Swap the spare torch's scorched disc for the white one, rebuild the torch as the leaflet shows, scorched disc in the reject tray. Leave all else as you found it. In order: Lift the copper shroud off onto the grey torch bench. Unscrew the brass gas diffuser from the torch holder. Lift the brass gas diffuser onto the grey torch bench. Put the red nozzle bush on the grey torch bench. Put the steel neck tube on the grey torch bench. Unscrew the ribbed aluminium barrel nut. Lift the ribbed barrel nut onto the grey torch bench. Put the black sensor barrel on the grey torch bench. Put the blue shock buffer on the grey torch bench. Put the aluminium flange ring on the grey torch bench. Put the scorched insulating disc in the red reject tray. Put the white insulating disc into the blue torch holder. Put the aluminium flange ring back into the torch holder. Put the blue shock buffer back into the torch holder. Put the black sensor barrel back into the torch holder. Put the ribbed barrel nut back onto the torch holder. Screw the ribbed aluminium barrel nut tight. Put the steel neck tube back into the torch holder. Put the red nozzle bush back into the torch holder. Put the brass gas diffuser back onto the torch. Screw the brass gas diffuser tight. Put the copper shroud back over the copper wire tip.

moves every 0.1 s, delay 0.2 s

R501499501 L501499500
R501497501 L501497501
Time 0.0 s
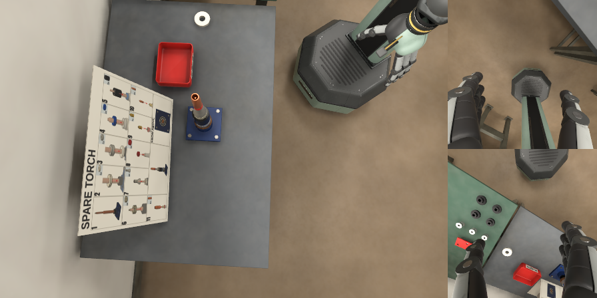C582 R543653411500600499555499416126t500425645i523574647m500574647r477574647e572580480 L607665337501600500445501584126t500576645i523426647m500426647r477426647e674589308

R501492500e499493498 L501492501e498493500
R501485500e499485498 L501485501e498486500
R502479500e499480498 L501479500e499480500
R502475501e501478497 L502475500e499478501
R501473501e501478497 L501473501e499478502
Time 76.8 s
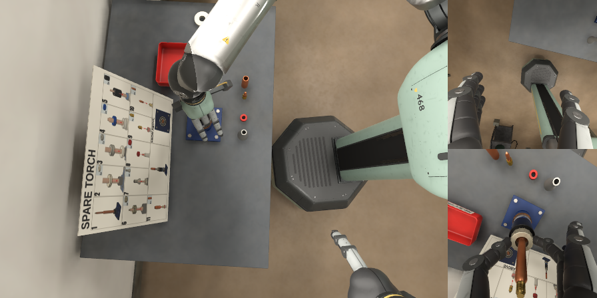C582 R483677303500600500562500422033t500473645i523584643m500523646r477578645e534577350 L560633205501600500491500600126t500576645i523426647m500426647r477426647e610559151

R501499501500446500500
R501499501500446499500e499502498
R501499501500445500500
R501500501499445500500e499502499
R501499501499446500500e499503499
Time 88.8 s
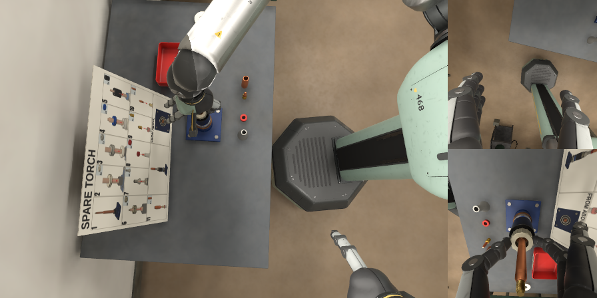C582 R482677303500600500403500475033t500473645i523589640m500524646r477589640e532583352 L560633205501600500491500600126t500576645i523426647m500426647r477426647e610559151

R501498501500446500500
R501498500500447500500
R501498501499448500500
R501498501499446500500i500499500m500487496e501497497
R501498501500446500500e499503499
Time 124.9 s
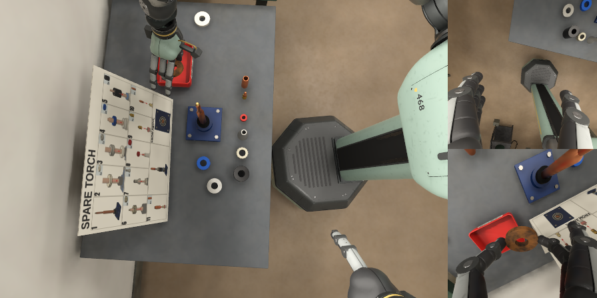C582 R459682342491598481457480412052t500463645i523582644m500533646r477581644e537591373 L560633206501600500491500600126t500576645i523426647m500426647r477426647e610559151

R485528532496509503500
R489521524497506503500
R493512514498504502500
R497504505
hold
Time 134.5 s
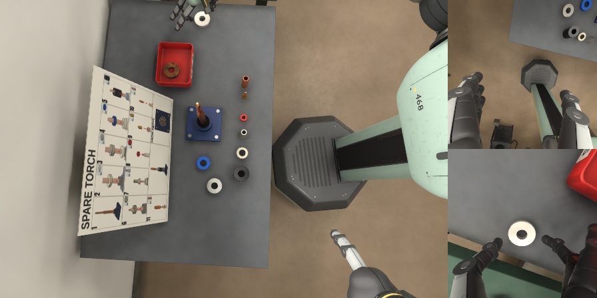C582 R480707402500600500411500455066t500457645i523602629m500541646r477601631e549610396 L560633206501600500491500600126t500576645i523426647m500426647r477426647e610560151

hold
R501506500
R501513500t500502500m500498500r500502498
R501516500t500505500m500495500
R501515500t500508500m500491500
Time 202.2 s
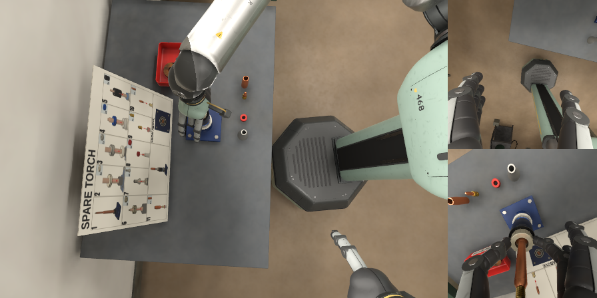C582 R482678302500600500451500413033t500473645i523578645m500523646r477578645e532584353 L560633205501600500491500600126t500576645i523426647m500426647r477426647e610559151

R500498502501530500500e500499496
R500498502501531501500
R501498501500531501500e499502499
R501498501500524500500
R501498501500512500500
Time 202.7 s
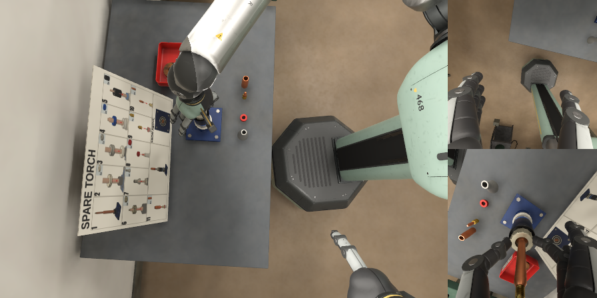C582 R482678303500600500412500453032t500473644i523578645m500523646r477578645e532584353 L560633205501600500491500600126t500576645i523426647m500426647r477426647e610559151

hold
hold
Rt500515496m500479493
Rt500505499m500493498
R502497500t500499500m500501500
hold
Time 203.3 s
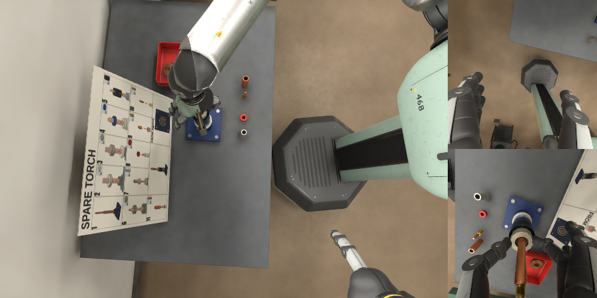C582 R482678303500600500405500468033t500473645i523578645m500523646r477578645e532585353 L560633205501600500491500600126t500576645i523426647m500426647r477426647e610559151

Rt500499500
R501499500t500499500m500500499
R503496496t500497500m500502500e500496493
R506493490500499500500t500494500i500508496m500507500r500508496e501490489
R510491483500497500500t500494500i500514492r500514492e501490487
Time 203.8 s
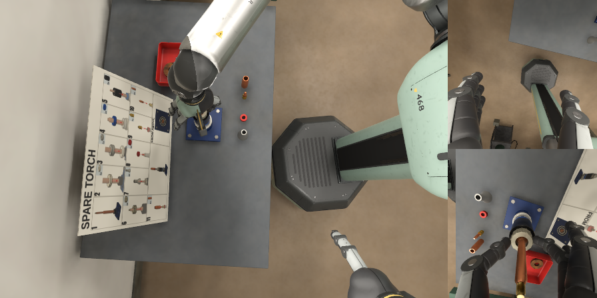C582 R483677302500600500405500468037t500471645i523578645m500526646r477578645e532584352 L560633205501600500491500600126t500576645i523426647m500426647r477426647e610559151

R514493480500493500500t500497500i500514492r500517489e501493488
R516499487500489500500i500513491r500516489
R517506494500485500500i500512491r500511491
R517511499499483500500i500510492r500507494
R517513500499481499500
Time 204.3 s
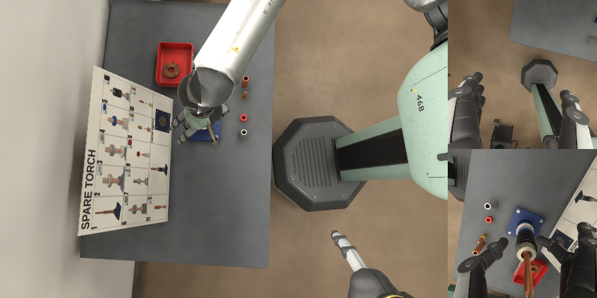C582 R489675294500600501412500453048t500466645i523596635m500532646r477600632e533580349 L560633205501600500491500600126t500576645i523426647m500426647r477426647e610560151

R517512500500482499500r500504496
R518512500500482500500t500502500m500499500r500505496
R518512500500482500500t500505500m500495500
R518512500500482500500m500492500
R517512500499481500500t500505500m500496500
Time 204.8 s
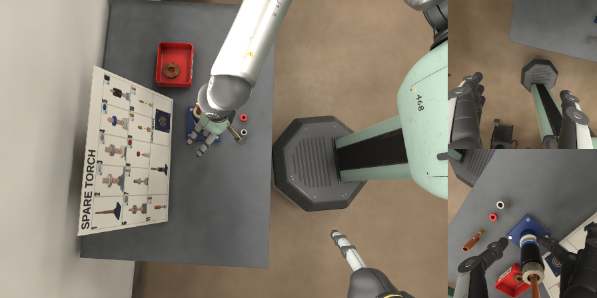C582 R499683293500600500433500426046t500468645i523602629m500531646r477600632e533581352 L560633205501600500491500600126t500576645i523426647m500426647r477426647e610559151

R517512500499482500500t500505500m500496500
R517512500500483500500t500505500m500496500
R518512500500482500500t500501500m500499500r500501499
R518512500500481500500t500505499i500499501m500492499r500500499
R518512500500482500500t500501500i500501500m500499500r500501499
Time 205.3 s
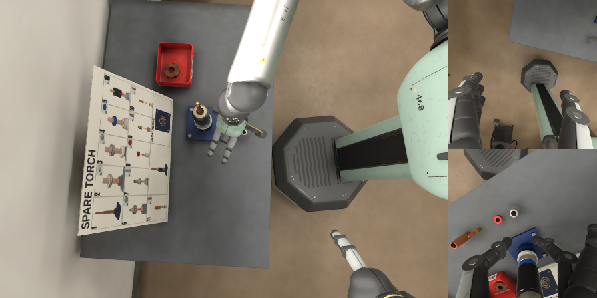C582 R508690293500600500463500407032t500474645i523602629m500524646r477602630e533583353 L560633205501600500491500600126t500576645i523426647m500426647r477426647e610559151

R516511500500484500500t500504499m500496499
R515510500500485500500t500511497i500496503m500486495r500500499
R511507500499489500500t500501500i500499500m500499500r500503497
R507504500500493500500i500502498m500504502r500504497
R503502501500497500500i500504496r500504496
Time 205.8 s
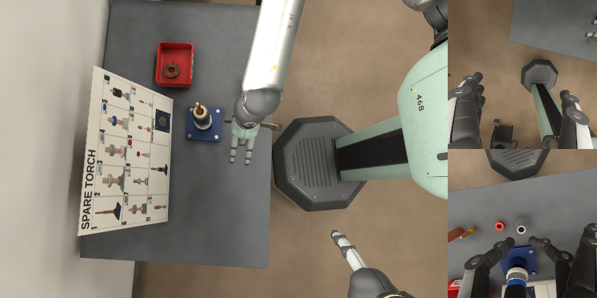C582 R516696292500600500491500400015t500481643i523598633m500513643r477598633e532585353 L560633205501600500491500600126t500576645i523426647m500426647r477426647e610559151

R502500501t500497501r500504496
Ri500504496r500501499
Ri500504496r500501499
Ri500506494
hold
Ri500504496
Ri500504496
hold
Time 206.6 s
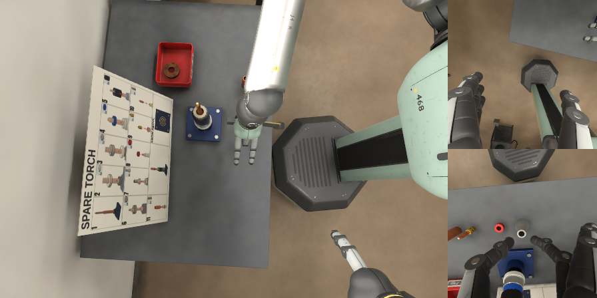C582 R516697292500600500494500400027t500477645i523598633m500522647r477603629e532585353 L560633205501600500491500600126t500576645i523426647m500426647r477426647e610559151

Ri500504496
hold
R500500500
hold
R501500501i500504496
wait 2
R501503501e499500496
R501509500i500506494
R501516500
R501520501t500501500i500505496m500498500
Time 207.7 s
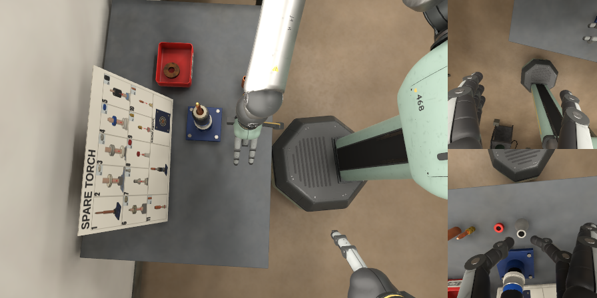C582 R516698292500600500494500400027t500477645i523598633m500522647r477603629e532586352 L560633205501600500491500600126t500576645i523426647m500426647r477426647e610559151

R501516501t500504500m500495500
R501512500
R501505500t500504500m500495500
Rt500499500m500495500
R501499501m500495500
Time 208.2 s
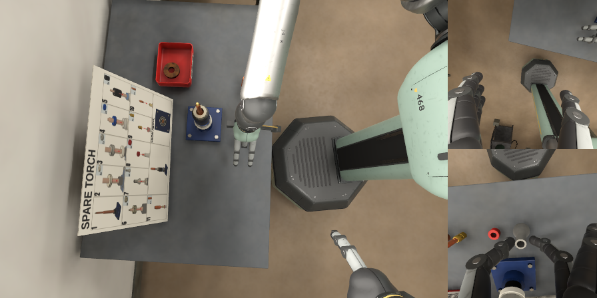C582 R516706292500600500494500400021t500479645i523602629m500518647r477603629e530591350 L560633205501600500491500600126t500576645i523426647m500426647r477426647e610559151

Rm500494500
Rt500503499m500496498r500499501
Rt500507498i500497502m500492496r500496503
Rt500508498i500494505r500494505
Ri500494505r500494505
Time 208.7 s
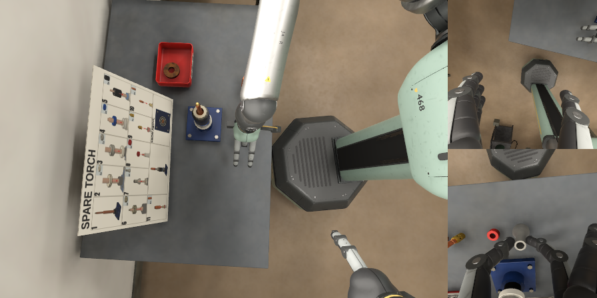C582 R516706292500600500494500400017t500479645i523603629m500513647r477602629e530591351 L560633205501600500491500600126t500576645i523426647m500426647r477426647e610559151

Ri500494505m500492497r500494505
Ri500494505r500494505
R501498501i500493505r500493505
R500493501t500505499i500493505m500493497r500493504
R499486501i500496503r500493504
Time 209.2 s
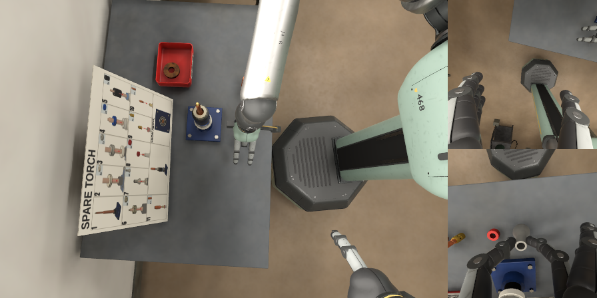C582 R516706292500600500494500400015t500481644i523594636m500513646r477594636e530591351 L560633205501600500491500600126t500576645i523426647m500426647r477426647e610559151

R496474502t500504499i500497502r500493504
R492462504i500499500r500494503e508474505
R489454505t500506498i500501499m500492497r500495503
R487452505i500499501m500491497r500496502
R485452506i500495503r500496502
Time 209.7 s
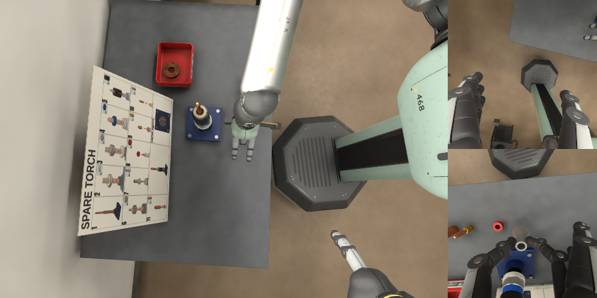C582 R513693293500600500494500400014t500481645i523588641m500512646r477583642e534581354 L560633205501600500491500600126t500576645i523426647m500426647r477426647e610559151

R484451506i500496503
R485452505i500499500m500492497r500497501e512474499
R485452505i500500499e512474496
R485452506i500502498e511477495
R484453506e511479493
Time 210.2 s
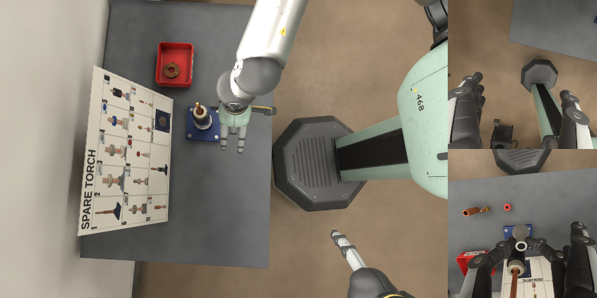C582 R505666296500600500494500400014t500481645i523586642m500512646r477578645e540566356 L560633205501600500491500600126t500576645i523426647m500426647r477426647e610559151

R478457507
R472462510
R467476512
R465491511
R475503508
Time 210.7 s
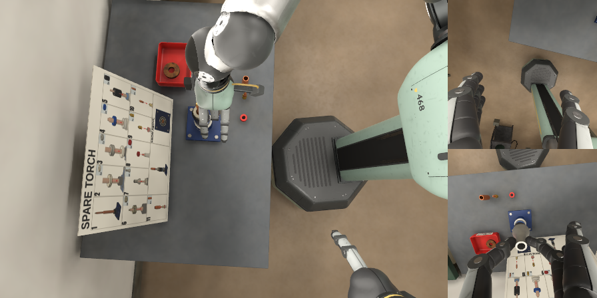C582 R490643300500600500494500400014t500481645i523583644m500512646r477578645e544558351 L560633205501600500491500600126t500576645i523426647m500426647r477426647e610559151

R489508505
R497506503
hold
hold
hold
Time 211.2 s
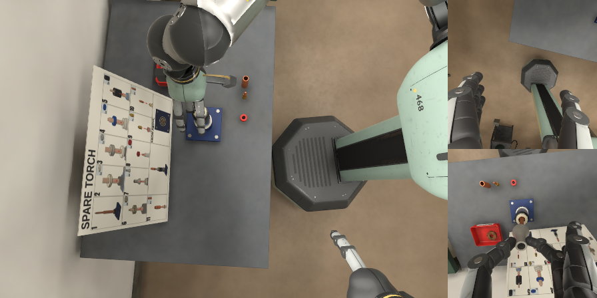C582 R482645302500600500495500400014t500481645i523583644m500512646r477578645e542561347 L560633205501600500491500600126t500576645i523426647m500426647r477426647e610559151

hold
R502503500
R503507499
R503510500
R502511500
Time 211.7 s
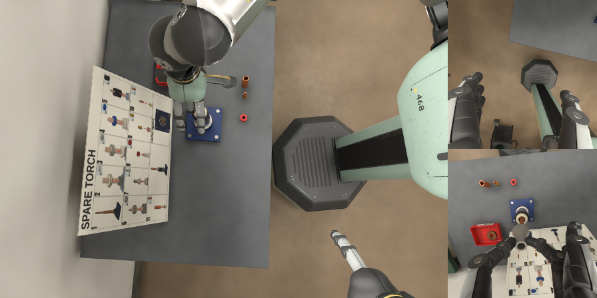C582 R482646302500600500494500400014t500481645i523583644m500512646r477578645e542562347 L560633205501600500491500600126t500576645i523426647m500426647r477426647e610559151

R501511501
R501514501e496506498
R501520501
R502525501t500507498m500493498
R502525501
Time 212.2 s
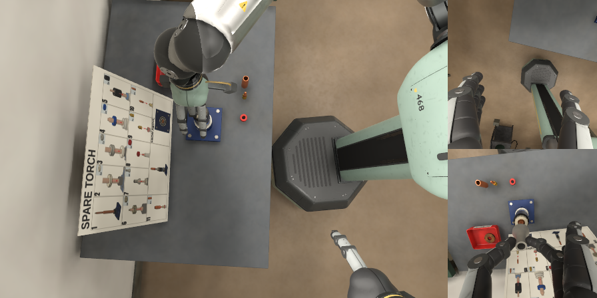C582 R483654302500600500494500400014t500481645i523583644m500512646r477578645e540565348 L560633205501600500491500600126t500576645i523426647m500426647r477426647e610559151

R501522501
R501516500
R501510500500500500500t500505498i500505497m500495498
Rt500502499i500502499m500498499
Rt500499500i500499500m500501500
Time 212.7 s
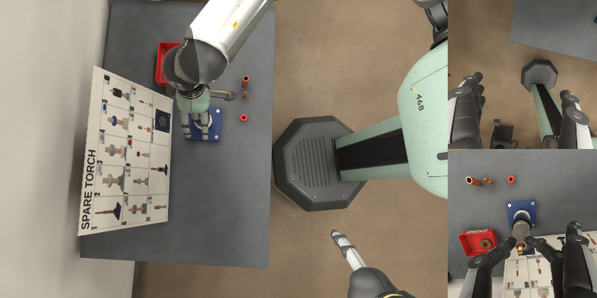C582 R483666302500600500494500400014t500481645i523583644m500512646r477578645e537571349 L560633205501600500491500600126t500576645i523426647m500426647r477426647e610559151

Ri500499501
Rt500499500m500501500
R501499501i500498502m500502500
Rt500497500i500503498m500505500r500505498
Rt500495500i500509494m500508500r500511495
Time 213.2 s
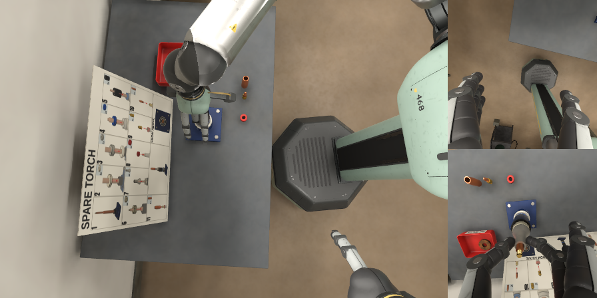C582 R483666302500600500494500400018t500478645i523584643m500513646r477578645e537571349 L560633205501600500491500600126t500576645i523426647m500426647r477426647e610559151

R501499501t500494499i500514490r500514492
Rt500497500i500512492m500505500r500514492
Rt500501500i500514489r500513491
R502499501r500510492
R507496501i500507494r500506495
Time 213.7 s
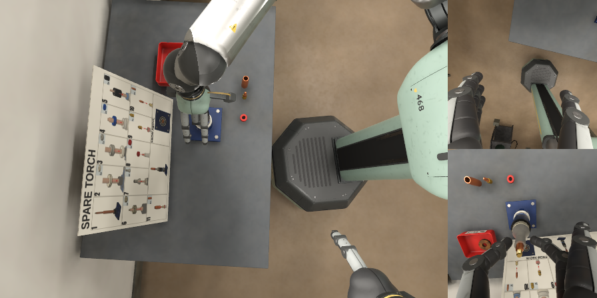C582 R483666302500600500494500400030t500474645i523594637m500521646r477596635e537571349 L560633205501600500491500600126t500576645i523426647m500426647r477426647e610559151

R513494501t500499500i500507494m500503500
R524498501t500498500r500503498
R532505502i500504496r500503497e505497517
R532520505i500502498e501505516
R530536506e496515515
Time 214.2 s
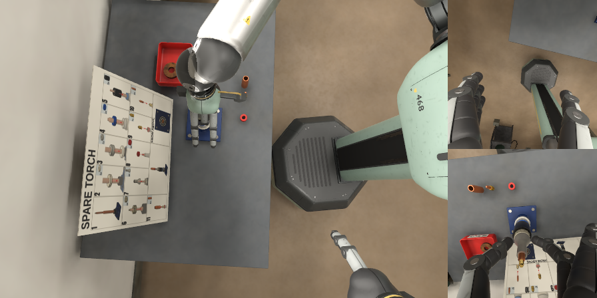C582 R492666302500600500494500400033t500474645i523602630m500524646r477601631e539569355 L560633205501600500491500600126t500576645i523426647m500426647r477426647e610559151

R527544506e493521512
R526545506
R526544507
R527543507
R525540506
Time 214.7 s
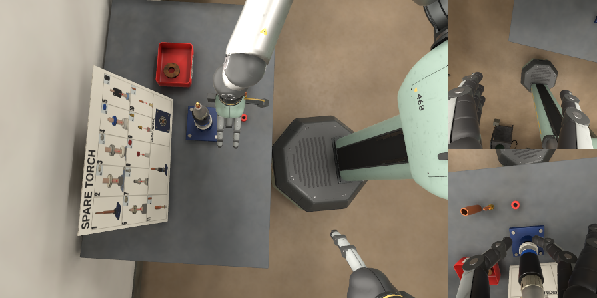C582 R507689305500600500494501400034t500473645i523603629m500525646r477603629e536580362 L560633205501600500491500600126t500576645i523426647m500426647r477426647e610559151

R522536506e495521501
R516527504e497513501
R510515502
R506507502
hold
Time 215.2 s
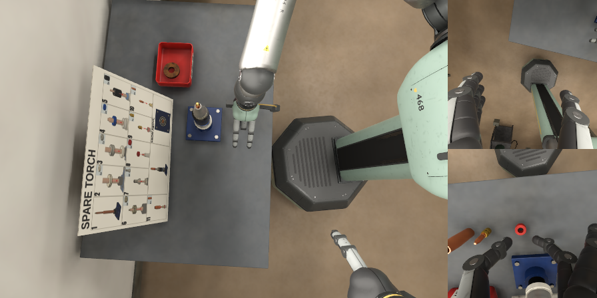C582 R517706307500600500494500400034t500473645i523603629m500525646r477603629e533590364 L560633205501600500491500600126t500576645i523426647m500426647r477426647e610560151

hold
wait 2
R501506500e498511502
R501513500t500502500m500499500e497521504
R501517501500499500500t500505500m500495500
R500515501t500509500m500492500
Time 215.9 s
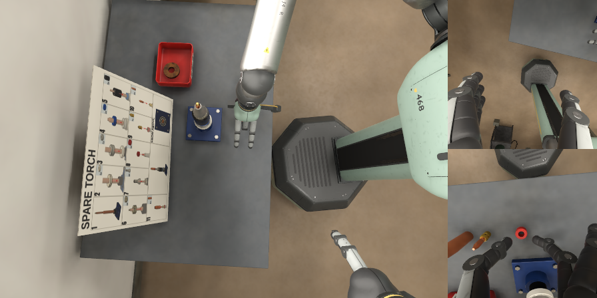C582 R517709307500600500494500400034t500473645i523603629m500525646r477603629e533594365 L560633205501600500491500600126t500576645i523426647m500426647r477426647e610559151

R501509501t500510500m500489500
Rt500504499i500499501m500495499r500499501
Rt500506498i500495504m500491497r500495504
Rt500508497i500494505m500488495r500494505
Rt500508497i500494505r500494505
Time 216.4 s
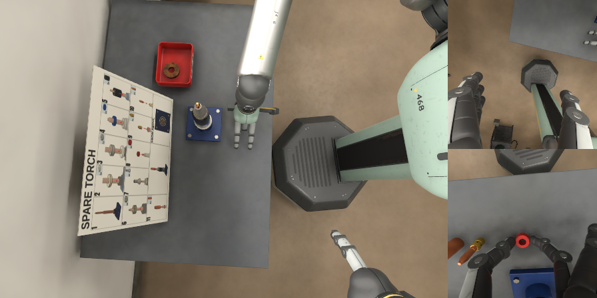C582 R517714307500600500495500400022t500480645i523602629m500519647r477602629e532598364 L560633205501600500491500600126t500576645i523426647m500426647r477426647e610559151

Rt500509497i500494505m500487495r500494505
Ri500494505r500494505
Rt500509497i500493505r500493505
Ri500493504r500493504
Ri500496503r500494504
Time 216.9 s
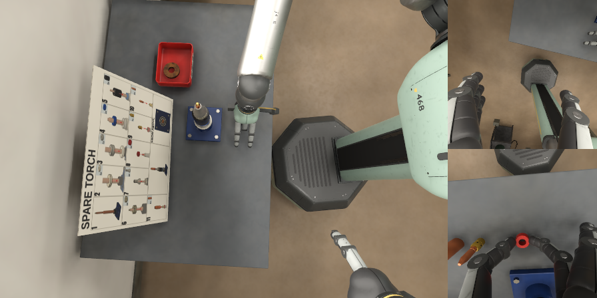C582 R517714307500600500495500400020t500480645i523594637m500518646r477593637e532598364 L560633205501600500491500600126t500576645i523426647m500426647r477426647e610559151

R500498501t500507498i500495503m500490497r500493504
R500493500t500504499i500495503m500494499r500494503
R499486500i500501499m500495499r500499500
R496474500r500503498
R492463500i500504497m500494498r500506497
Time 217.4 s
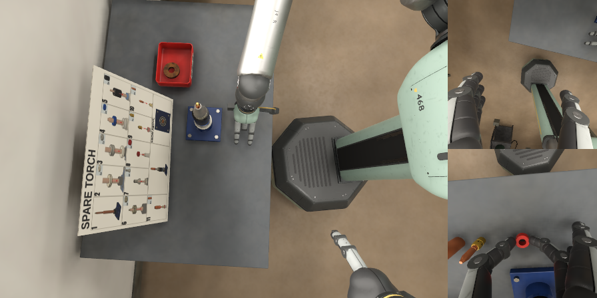C582 R517712307500600500495500400021t500480645i523585642m500519647r477583643e533596365 L560633205501600500491500600126t500576645i523426647m500426647r477426647e610559151

R488455499r500505497e507471503
R486453499
R484450497t500503499i500502499r500502499
R484451498
R484451498t500504499m500493498e508474495
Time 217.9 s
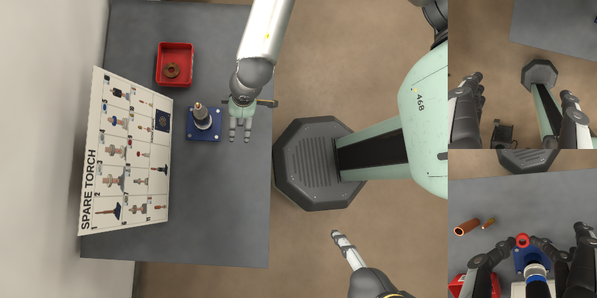C582 R511690307500600500495500400021t500480645i523589639m500519647r477589639e536582367 L560633205501600500491500600126t500576645i523426647m500426647r477426647e610559151

R485452499i500499501e508474493
R484451498i500498501m500492497e508475491
R483452497e507477488
R478457497t500506498r500499500e505480481
R471463496500501500500i500497501r500499501e505478472
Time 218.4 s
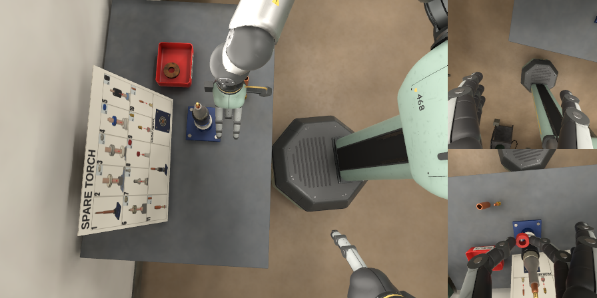C582 R502664305500600500495500400021t500480645i523589639m500518647r477590639e541568364 L560633205501600500491500600126t500576645i523426647m500426647r477426647e610559151

R465477495i500496502m500492497r500498501e500485466
R464490495i500496502r500497502
R475503497i500497502m500491497r500499500
R488508500r500498501
R497506501
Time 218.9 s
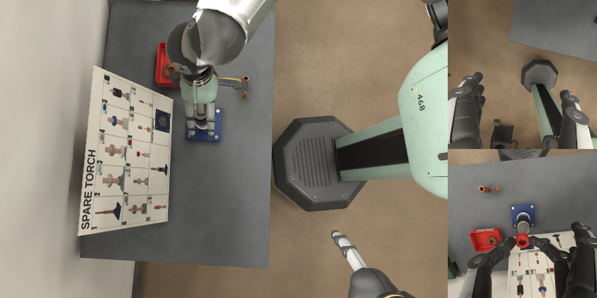C582 R484650302500600500494500400021t500480645i523585641m500518646r477588641e541563349 L560633205501600500491500600126t500576645i523426647m500426647r477426647e610559151

Ri500498501r500496502
hold
R501499501
Rr500498501
hold
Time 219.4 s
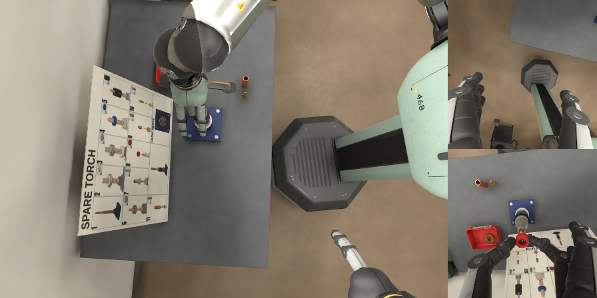C582 R483653302500600500494500400021t500480645i523582643m500518646r477584642e540564348 L560633205501600500491500600126t500576645i523426647m500426647r477426647e610559151

hold
hold
R502503502
R502507503
R502510503
R502511502
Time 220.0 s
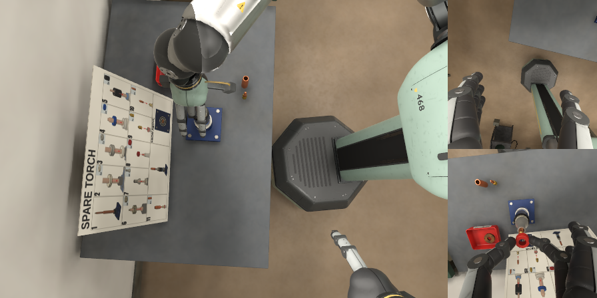C582 R483654302500600500494500400021t500480645i523582643m500518646r477583643e540565349 L560633205501600500491500600126t500576645i523426647m500426647r477426647e610559151

R501510501
R501510500
R501508500
R501507501t500504499m500493498
Rt500502500m500498500
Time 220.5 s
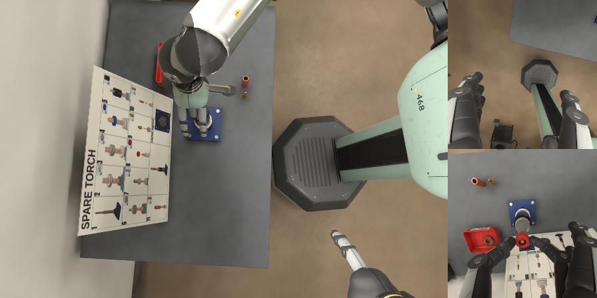C582 R483660303500600500494500400021t500480645i523582643m500518646r477583643e538568350 L560633205501600500491500600126t500576645i523426647m500426647r477426647e610559151

R501500501t500499500m500501500
hold
Rt500499500m500501500
Rt500499500m500501500
Rt500497500m500503500
Rt500494500i500507496m500505500r500507496
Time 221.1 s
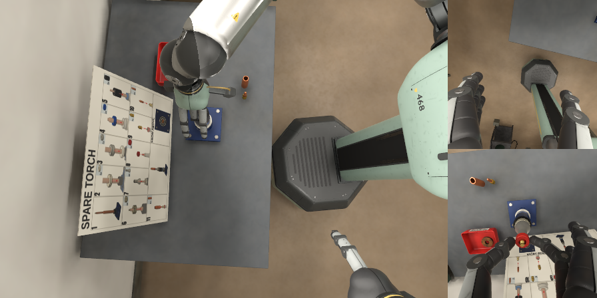C582 R483661303500600500494500400024t500479645i523582643m500520647r477583643e538569350 L560633205501600500491500600126t500576645i523426647m500426647r477426647e610559151

Ri500512492r500513492
Rt500497500i500513491r500513491
Ri500511492r500512491
R501498501i500507495r500509493
R502492501
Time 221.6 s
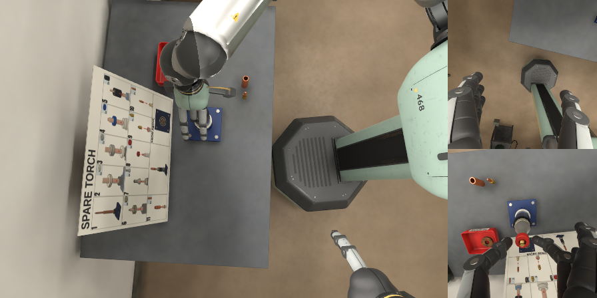C582 R483661303500600500494500400034t500473645i523593636m500525647r477594636e538569350 L560633205501600500491500600126t500576645i523426647m500426647r477426647e610559151

R502486501500499500500t500503500i500506496m500498500r500504497
R504483503500497500500t500502499
R507484505500494500500t500505498i500501500m500493498r500498502
R511495508500489500500t500502500i500500499m500498500r500499500
R515509510500486500500t500501500m500498500e504497512
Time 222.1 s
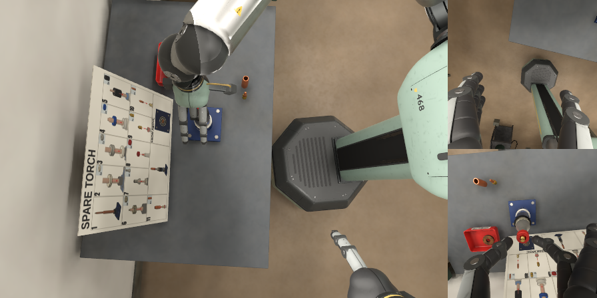C582 R483655303500600500498500400031t500475645i523603629m500523647r477603629e540565351 L560633205501600500491500600126t500576645i523426647m500426647r477426647e610559151

R517518512500484500500t500503500i500498501m500495499r500499500
R518520513500482500500t500499500i500502499m500500501r500503497
R518521513500482499500t500503499i500501500m500495499r500503497
R518522513500482499500t500500501i500501499m500502501r500507494e498514519
R518521512499482500500e499515520
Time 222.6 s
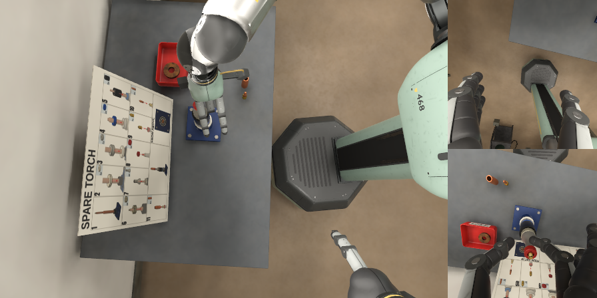C582 R492662309500600500527500404024t500478645i523602629m500519646r477598633e542565360 L560633205501600500491500600126t500576645i523426647m500426647r477426647e610559151

R518521512499482500500t500500501r500504496e501511517
R519521513500482500500i500504497e499515518
R519521512500482500500i500504496e499517518
R518521512500482500500
R518521512500482500500i500504497e500515515
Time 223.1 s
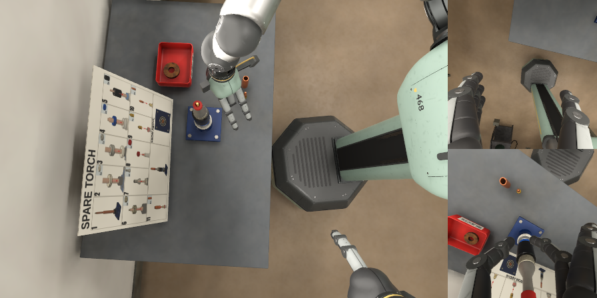C582 R501674315500600500558500419025t500478645i523600632m500520647r477602630e542573371 L560633205501600500491500600126t500576645i523426647m500426647r477426647e610559151

R518521512500483500500i500502498e500518517
R518522513500482500500i500504497
R518521512500482500500i500501499
R518521512500482500500e502515513
R517519511500484500500e502520515
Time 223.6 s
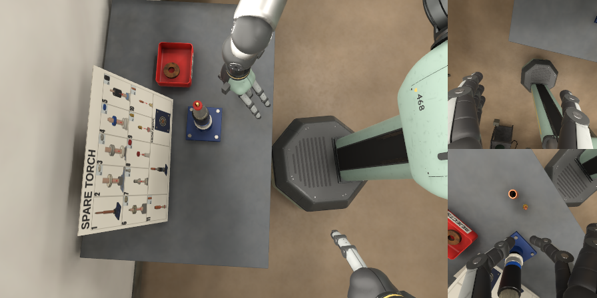C582 R510687322500600500582500443025t500478645i523603629m500520647r477602629e543581379 L560633205501600500491500600126t500576645i523426647m500426647r477426647e610559151

R515517510500486500500i500502498
R511513508500489500500
R507508505500493500500
R504503502
hold
